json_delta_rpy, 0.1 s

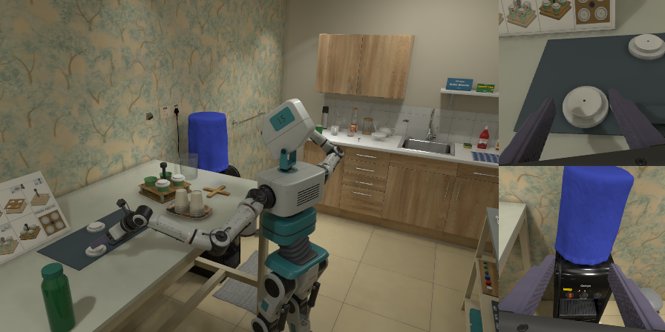R 599 -394 1331, 90 16 -40, 18 -98 0, 74. L 325 840 1137, 72 39 -58, 47 -88 0, 74. Base. Camera -993 1274 1920, 68 -65 -34, -69 -73 2

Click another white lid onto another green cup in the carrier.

{"left": {"position": {"x": 9.8, "y": 4.4, "z": -8.0}, "rotation": {"roll": 0.0, "pitch": -0.1, "yaw": 0.4}}}
